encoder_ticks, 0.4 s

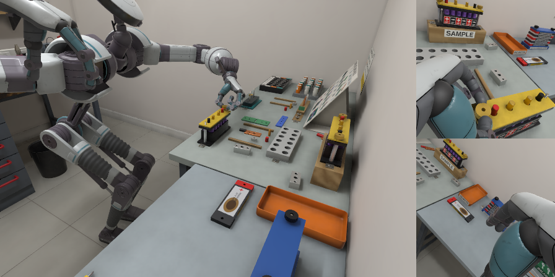R joints 117 125 -39 126 -64 83 -170, 340 -542 1162, 1 0 -100, 100 1 1, 119, tips 21 -14 152, 30 130 154, 6 130 155. L joints 114 59 -80 124 94 -39 48, 616 17 893, -35 -62 -70, -88 47 3, 9, tips 24 -36 133, 27 -76 135, 9 -56 78. Torso joints 269. Base. Camera 733 -971 1296, -16 86 -49, 98 20 2
3385,3471,1604,3480,1322,2994,118,119,21,-14,152,30,130,154,6,130,155,3340,2717,1142,3455,3119,1602,2594,9,24,-36,133,27,-76,135,9,-56,78,269,0,0,2048

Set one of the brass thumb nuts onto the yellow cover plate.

3385,3471,1604,3480,1322,2994,118,119,21,-14,152,30,130,154,6,130,155,3341,2717,1142,3455,3120,1602,2594,10,24,-35,133,27,-77,135,9,-55,78,269,0,0,2048
